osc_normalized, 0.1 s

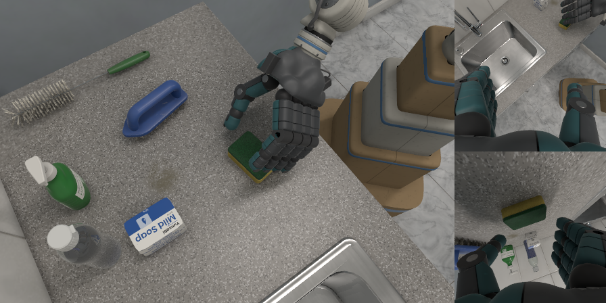R 443 -528 87, 65 -35 -67, 67 68 30, 105, tips 0 -67 181, 43 64 184, 14 64 184, -14 64 184, -43 64 184. L 637 -62 317, 12 -52 -85, -99 -7 -9, 156, tips 0 97 180, 43 -93 183, 14 -93 183, -14 -93 183, -43 -93 183. Camera 716 -533 637, -39 -7 -92, -19 98 1

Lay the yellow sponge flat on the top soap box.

[0.002, 0.000, -0.055, 0.000, 0.000, 0.000, -0.36, 0.000, 0.000, 0.000, 0.000, 0.000, 0.000, 0.000, 0.000, 0.000, 0.000, 0.000, 0.000, 0.000, 0.000, 0.000, 0.000, 0.000, 0.000, 0.000, 0.000, 0.000, -1.00, 0.000, 0.000, 0.000, 0.000, 0.000, 0.000, 0.000, 0.000, 0.000, 0.000, 0.000, 0.000, 0.000, 0.000, 0.000]
